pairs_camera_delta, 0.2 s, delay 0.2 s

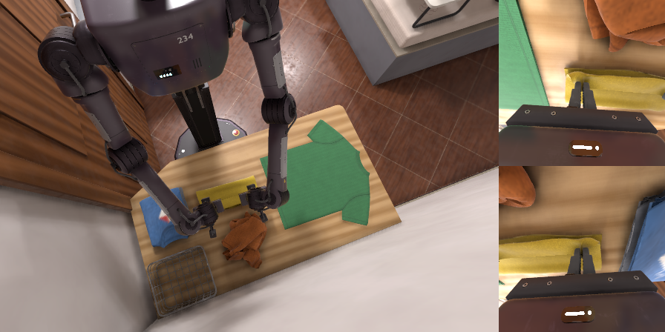R -165 168 1118, -9 2 100, -95 30 -9, 4. L 9 118 1133, -9 2 100, -95 29 -9, 4. Base. Camera 1159, 1 -26 -96

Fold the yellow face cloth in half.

R: position x=-4 y=-17 z=-17 rotation rx=-2.0 ry=+1.5 rz=+4.1 grip=-1 | L: position x=-4 y=-19 z=-17 rotation rx=-1.6 ry=-0.6 rz=-4.3 grip=-2 | base forward=+0 left=+0 turn_left=+0.0
